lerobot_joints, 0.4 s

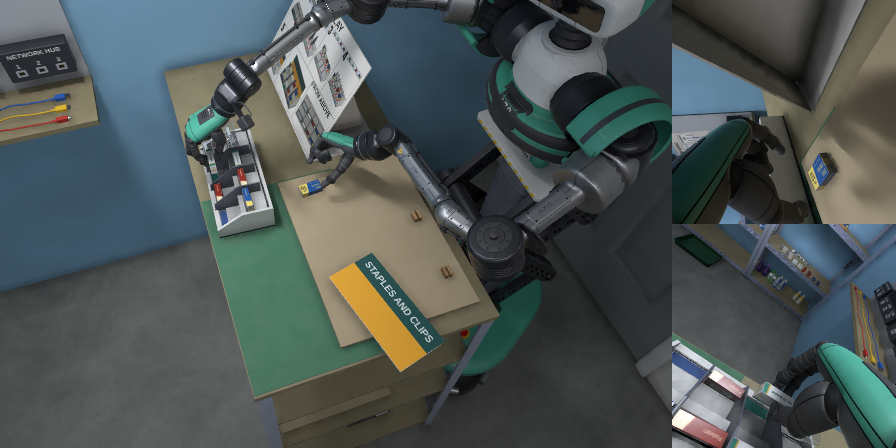R joints 102 23 -119 50 93 -44 34, 721 -209 969, -2 0 -100, 100 -3 -2, 9, tips 15 34 124, 24 58 126, 6 58 125, -10 42 56, -22 41 51. L joints 76 20 -94 105 22 -51 8, 489 -120 936, 70 7 -71, -12 99 -2, 41, tips 15 -8 125, 15 -84 125, 6 -44 74, -10 -40 66, -21 -39 60. Torso joints 292. Base. Camera 756 674 1926, -21 -53 -82, -94 34 3
{"right_j1.pos": 102.3, "right_j2.pos": 23.1, "right_j3.pos": -119.2, "right_j4.pos": 49.6, "right_j5.pos": 92.8, "right_j6.pos": -43.6, "right_j7.pos": 34.2, "right_grip.pos": 9, "right_thumb_x.pos": 15.0, "right_thumb_y.pos": 33.8, "right_thumb_z.pos": 124.0, "right_index_x.pos": 23.7, "right_index_y.pos": 57.5, "right_index_z.pos": 125.8, "right_middle_x.pos": 6.0, "right_middle_y.pos": 57.9, "right_middle_z.pos": 125.3, "right_ring_x.pos": -10.4, "right_ring_y.pos": 42.2, "right_ring_z.pos": 56.3, "right_little_x.pos": -21.8, "right_little_y.pos": 41.4, "right_little_z.pos": 51.5, "left_j1.pos": 76.3, "left_j2.pos": 20.4, "left_j3.pos": -93.6, "left_j4.pos": 105.2, "left_j5.pos": 21.6, "left_j6.pos": -51.0, "left_j7.pos": 8.1, "left_grip.pos": 42, "left_thumb_x.pos": 15.5, "left_thumb_y.pos": -8.4, "left_thumb_z.pos": 124.6, "left_index_x.pos": 15.0, "left_index_y.pos": -84.5, "left_index_z.pos": 125.3, "left_middle_x.pos": 6.4, "left_middle_y.pos": -43.5, "left_middle_z.pos": 73.9, "left_ring_x.pos": -9.8, "left_ring_y.pos": -39.9, "left_ring_z.pos": 66.2, "left_little_x.pos": -21.5, "left_little_y.pos": -38.6, "left_little_z.pos": 59.9, "t1.pos": 291.6, "forward.pos": 0.0, "left.pos": 0.0, "turn_left.pos": 0.0}

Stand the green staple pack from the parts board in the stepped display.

{"right_j1.pos": 102.8, "right_j2.pos": 22.4, "right_j3.pos": -121.8, "right_j4.pos": 49.4, "right_j5.pos": 94.7, "right_j6.pos": -42.1, "right_j7.pos": 34.2, "right_grip.pos": 0, "right_thumb_x.pos": 16.4, "right_thumb_y.pos": 45.2, "right_thumb_z.pos": 120.8, "right_index_x.pos": 22.9, "right_index_y.pos": 50.2, "right_index_z.pos": 122.9, "right_middle_x.pos": 6.3, "right_middle_y.pos": 52.8, "right_middle_z.pos": 122.1, "right_ring_x.pos": -10.6, "right_ring_y.pos": 42.5, "right_ring_z.pos": 56.1, "right_little_x.pos": -21.3, "right_little_y.pos": 41.4, "right_little_z.pos": 51.4, "left_j1.pos": 77.0, "left_j2.pos": 20.0, "left_j3.pos": -94.3, "left_j4.pos": 104.8, "left_j5.pos": 22.8, "left_j6.pos": -51.0, "left_j7.pos": 6.5, "left_grip.pos": 42, "left_thumb_x.pos": 15.5, "left_thumb_y.pos": -7.9, "left_thumb_z.pos": 124.6, "left_index_x.pos": 15.0, "left_index_y.pos": -84.6, "left_index_z.pos": 125.3, "left_middle_x.pos": 6.4, "left_middle_y.pos": -43.5, "left_middle_z.pos": 74.0, "left_ring_x.pos": -9.8, "left_ring_y.pos": -39.9, "left_ring_z.pos": 66.2, "left_little_x.pos": -21.3, "left_little_y.pos": -38.6, "left_little_z.pos": 59.8, "t1.pos": 291.6, "forward.pos": 0.0, "left.pos": -0.1, "turn_left.pos": 0.0}
